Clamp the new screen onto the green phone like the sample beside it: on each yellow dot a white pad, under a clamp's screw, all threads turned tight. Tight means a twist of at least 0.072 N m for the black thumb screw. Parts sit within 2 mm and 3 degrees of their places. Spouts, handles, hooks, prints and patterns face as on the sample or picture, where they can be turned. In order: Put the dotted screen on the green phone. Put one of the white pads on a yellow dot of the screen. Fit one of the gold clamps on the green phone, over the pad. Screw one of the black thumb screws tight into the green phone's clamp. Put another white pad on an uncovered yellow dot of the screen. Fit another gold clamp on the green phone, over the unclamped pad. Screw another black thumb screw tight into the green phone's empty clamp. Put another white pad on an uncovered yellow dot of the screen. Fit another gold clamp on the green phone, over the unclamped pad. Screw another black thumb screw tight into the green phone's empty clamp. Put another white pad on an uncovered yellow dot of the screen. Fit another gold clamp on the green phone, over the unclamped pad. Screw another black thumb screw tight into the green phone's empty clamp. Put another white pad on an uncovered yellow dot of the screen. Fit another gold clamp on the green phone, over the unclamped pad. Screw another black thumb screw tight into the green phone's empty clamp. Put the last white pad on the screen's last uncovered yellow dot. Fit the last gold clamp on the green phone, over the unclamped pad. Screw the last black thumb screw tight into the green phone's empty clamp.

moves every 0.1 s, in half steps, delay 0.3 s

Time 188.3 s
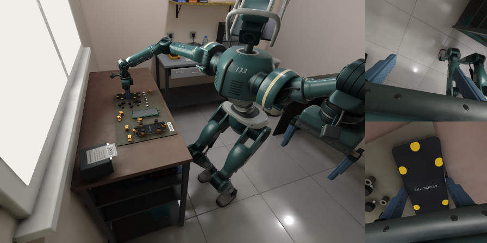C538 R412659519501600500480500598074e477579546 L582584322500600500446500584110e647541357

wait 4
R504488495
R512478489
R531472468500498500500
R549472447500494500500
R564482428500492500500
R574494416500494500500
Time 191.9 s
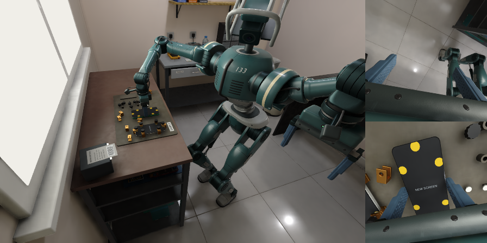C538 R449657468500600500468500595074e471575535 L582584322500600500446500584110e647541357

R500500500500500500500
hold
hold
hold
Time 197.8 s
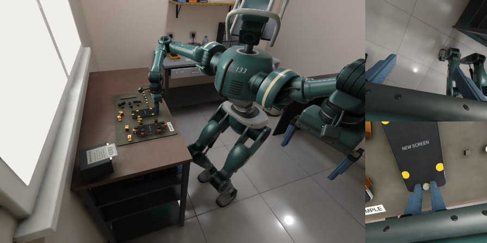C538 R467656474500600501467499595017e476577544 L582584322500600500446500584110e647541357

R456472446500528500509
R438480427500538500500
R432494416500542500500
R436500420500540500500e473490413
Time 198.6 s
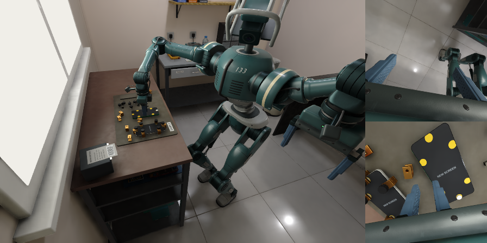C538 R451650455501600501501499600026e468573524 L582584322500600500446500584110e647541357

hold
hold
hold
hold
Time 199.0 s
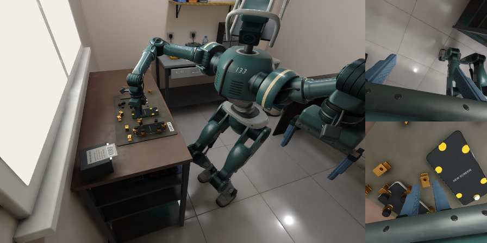C538 R445650449501600501513499599026e466573517 L582584322500600500446500584110e647541357

R500506500
R501512498
R501518498
R500522500
R500520500
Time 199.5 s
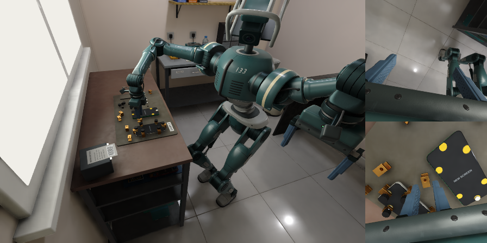C538 R445651449501600501513499599026e466573517 L582584322500600500446500584110e647541357

R500514500
R500508500
R500506500
hold
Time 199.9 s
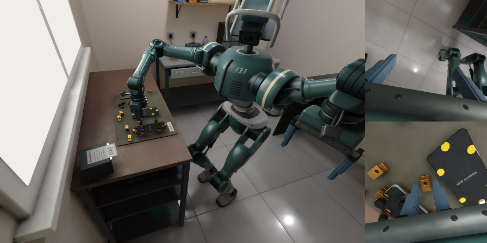C538 R446655449501600501513499599026e466575517 L582584322500600500446500584110e647541357

hold
R500498500500500500484
hold
hold
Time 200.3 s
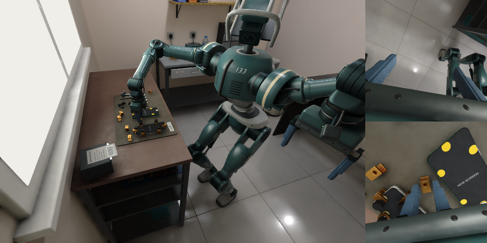C538 R446656449501600501513499599026e466576516 L582584322500600500446500584110e647541357

hold
hold
R500500500500500500494
hold
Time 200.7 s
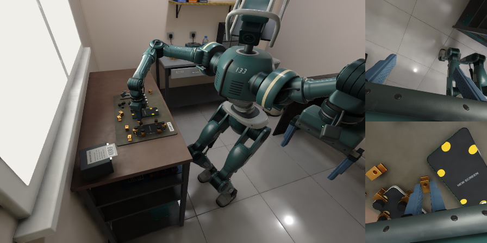C538 R446656449501600501513499599015e466575516 L582584322500600500446500584110e647541357

hold
R503490505500498500500
R511476512500494500500
R528466528500484500500
R548464549500472500500
R565476569500462500500
R576490580501456498500e532498591
R581500581501456498500e535504583
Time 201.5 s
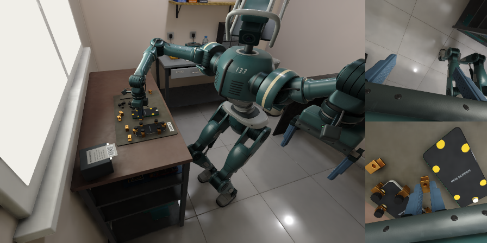C538 R448651452500600501507499600015e467574521 L582584322500600500446500584110e647541357

R575502576501458498500
R559504561501466498500
R538510542501478498500
R519520521501488498500
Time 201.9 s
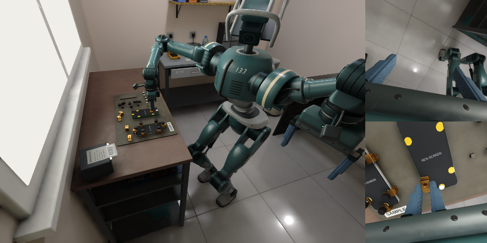C538 R464648467500600500477500597015e473573539 L582584322500600500446500584110e647541357

R506530508
R502526501
R500518500
hold
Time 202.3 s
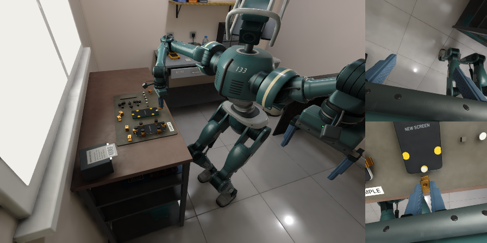C538 R473650477501600501460500592015e479576548 L582584322500600500446500584110e647541357

hold
hold
R498504499
R496508499499500502500
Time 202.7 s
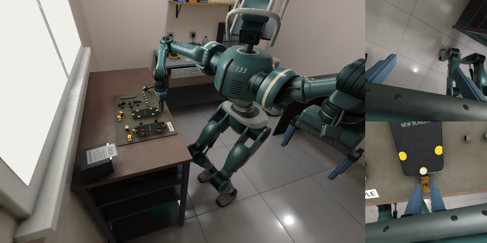C538 R473654477501600501460499591015e478577548 L582584322500600500446500584110e647541357

R497508500
R497506500
R496504499
R491502498
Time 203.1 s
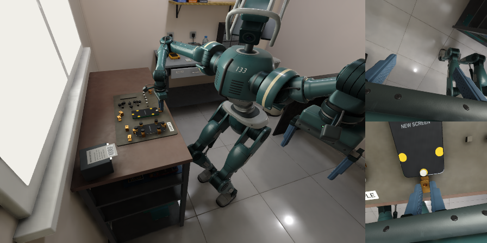C538 R473655477500600500460500591015e478577548 L582584322500600500446500584110e647541357

R487502497
R485502496
R487502494
R485502493
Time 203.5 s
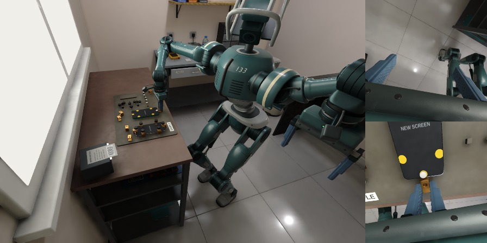C538 R472655476500600501460500591015e478577547 L582584322500600500446500584110e647541357

R488502496
R490500497
hold
R498500499500500500510
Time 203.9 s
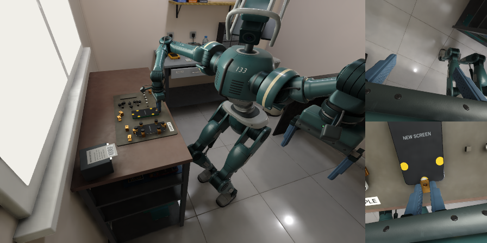C538 R469655475500600501460500591015e477577546 L582584322500600500446500584110e647541357

R500500500500500500507
hold
R500500500
hold
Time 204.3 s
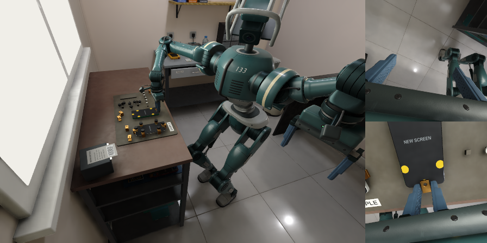C538 R468655475500600501460500591023e477577546 L582584322500600500446500584110e647541357

hold
R499490502
R492480504500498500500
R474478513500494500500
R450484524500488500505
R422492539500480500500e513498519
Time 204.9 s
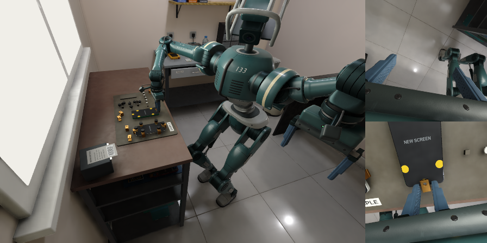C538 R468654475500600501459500591022e477577546 L582584322500600500446500584110e647541357

R400498550500476500500e510498513
R388500556500474500500e505500507
R385500556500472500500e497498495
R397500550500474503500
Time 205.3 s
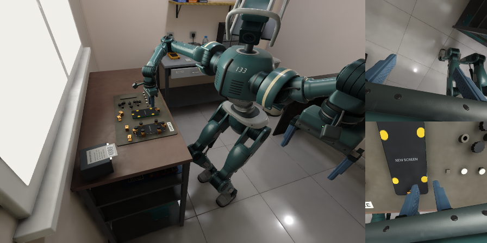C538 R455651482501600501450500586027e480577549 L582584322500600500446500584110e647541357

R416500540500478503500
R444500527502486501500
R470500514500492500500
hold
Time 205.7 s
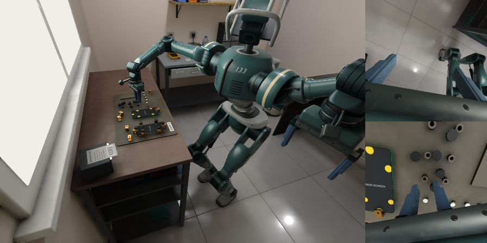C538 R433651493501600500435500576027e479576549 L582584322500600500446500584110e647541357

R497500500
hold
hold
R501506498
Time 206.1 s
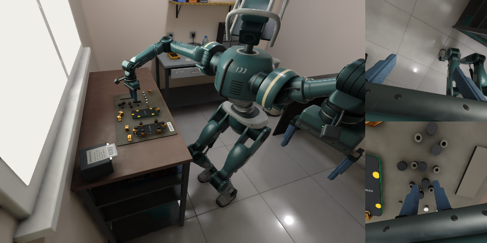C538 R427651496501600500431500572027e478577547 L582584322500600500446500584110e647541357

R501512498
R501516498502500501500
R500518500
R500518500
R500516500
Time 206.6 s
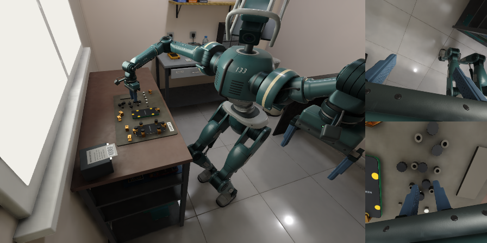C538 R427653496501600501431500572027e478577547 L582584322500600500446500584110e647541357

R498510499
hold
hold
R502500501500500500481
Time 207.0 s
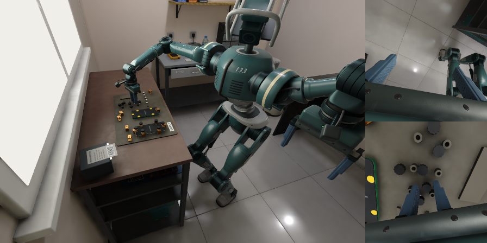C538 R427657496500600501431499572027e477578546 L582584322500600500446500584110e647541357

hold
hold
hold
hold
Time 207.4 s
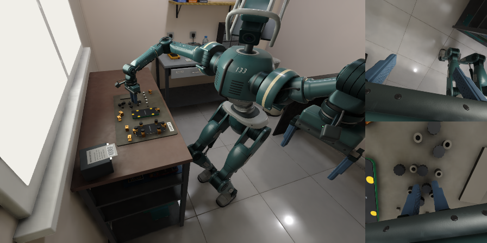C538 R427657496500600501431499572019e477578546 L582584322500600500446500584110e647541357

hold
R501486498500494500500
R505472497500482500500
R518464491500458500500
R527466486500432500500
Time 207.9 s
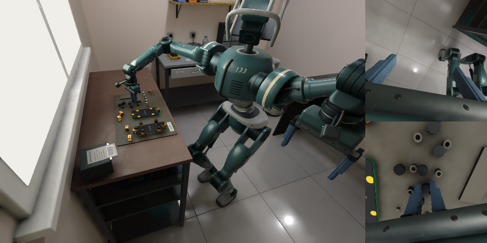C538 R428657496500600501431499572016e477578546 L582584322500600500446500584110e647541357

R535478482500412500500
R540492479500398500500e506492508
R543500476501392498500
R542500477501392498500
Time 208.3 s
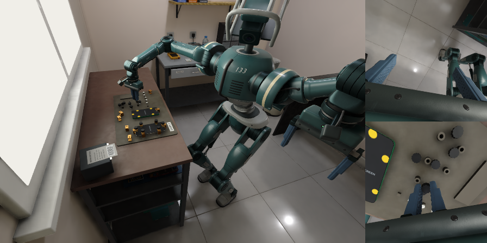C538 R431650494500600501409499542016e479577548 L582584322500600500446500584110e647541357

R543502479500392500500
R543500479498390499500
R542500477500392497500
R542500477500390500500e498494496
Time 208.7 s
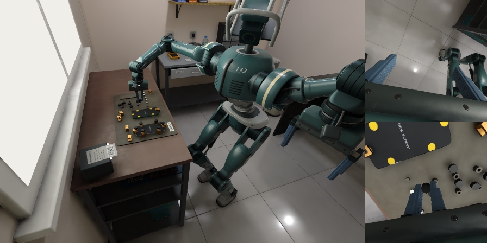C538 R440649489500600501406500465016e480576549 L582584322500600500446500584110e647541357

R543502479500390500500
R543500479500392500500
R543500476501392498500
R542500477500390500500
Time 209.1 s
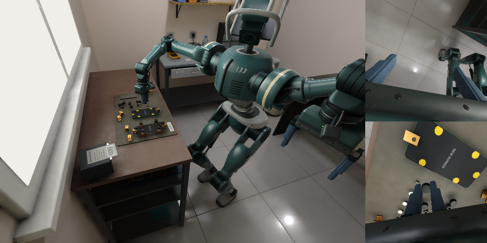C538 R449649484500600500460501408016e480576550 L582584322500600500446500584110e647541357

R542500477500392500500e495494493
R542500480500394500500e493490487
R538498479501404498500
R532500482500418497500
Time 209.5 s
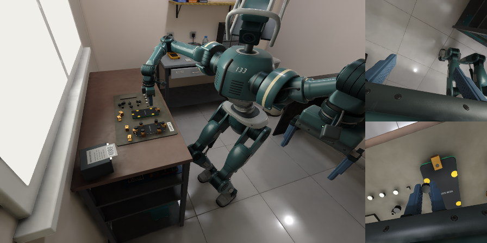C538 R458649479500600501537500407016e479576548 L582584322500600500446500584110e647541357

R522500489498446499500
R509500495500470500500
R503500497500488500500
hold
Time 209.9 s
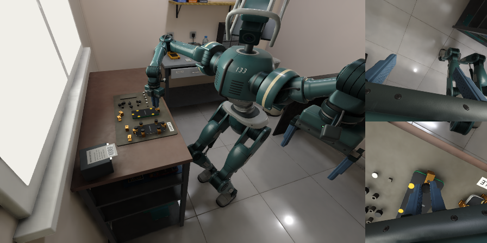C538 R466649475501600501586499449016e477575546 L582584322500600500446500584110e647541357

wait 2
R500502503500502500500
R500504503499504502500
R500506500499504502500
R500506500500504500500
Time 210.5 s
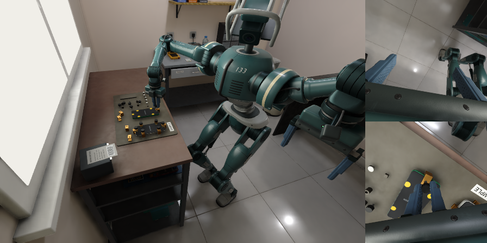C538 R466649474501600501590499457016e477575545 L582584322500600500446500584110e647541357

R500506500
R500506500
R500508500
R500508500
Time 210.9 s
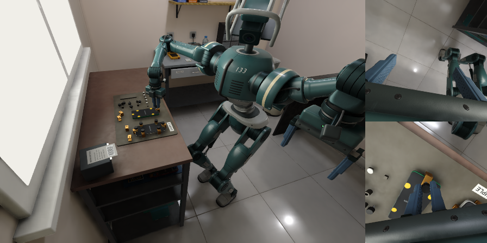C538 R466650474501600500589500454016e477575546 L582584322500600500446500584110e647541357

hold
hold
R502506501
R502510501500504500500
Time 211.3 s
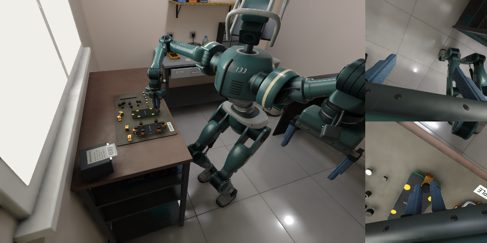C538 R466651474501600501589500454016e477576546 L582584322500600500446500584110e647541357

R500510503500532500500
R500510503501566498500
R500510503501596498500e498500496
R500510503500614500500e500500500
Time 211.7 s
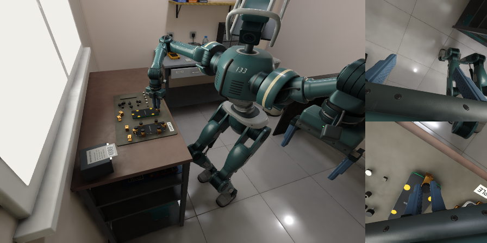C538 R467651474500600500587500451016e477576546 L582584322500600500446500584110e647541357

R500510503500622500500e500502497
R500510503500624500500e500504500
R500510503501624498500e498504496
R500510503501624498500e498504499
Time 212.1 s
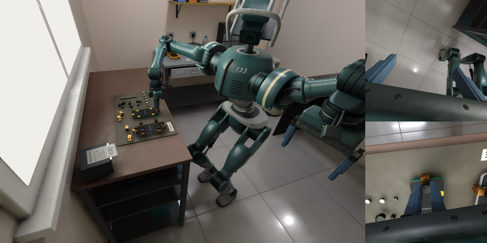C538 R467651474500600500534500406016e477576546 L582584322500600500446500584110e647541357

R500510503500624500500e500504500
R500510503500624500500e500504497
R500510503500624500500e500504500
R500510503501624498500e500504503
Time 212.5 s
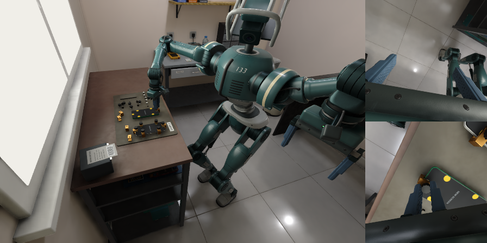C538 R467651474500600501448501414016e477576545 L582584322500600500446500584110e647541357

R500510503500624500500e500504500
R500510503500624500500e500504500
R500510503500626500500e500504503
R500510503501624498500e498506499
